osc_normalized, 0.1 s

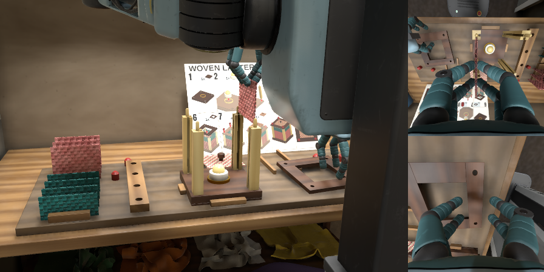R 350 -114 69, 2 0 -100, -98 -19 -2, 46, tips 19 -31 131, 19 31 131, -19 31 131, -19 -31 131. L 385 102 277, 0 0 -100, -6 100 0, 0, tips 18 7 130, 19 -7 131, -19 -7 131, -19 7 131. Base. Camera -502 333 414, 95 -14 -28, -15 -99 0

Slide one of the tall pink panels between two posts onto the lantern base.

[0.000, 0.000, 0.000, 0.000, 0.000, 0.000, 0.18, 0.000, 0.000, 0.000, 0.000, 0.000, 0.000, 0.000, 0.000, 0.000, 0.000, 0.000, 0.000, 0.004, -0.003, -0.017, 0.000, 0.000, 0.000, 0.99, 0.000, 0.000, 0.000, 0.000, 0.000, 0.000, 0.000, 0.000, 0.000, 0.000, 0.000, 0.000, 0.000, 0.000, 0.000]
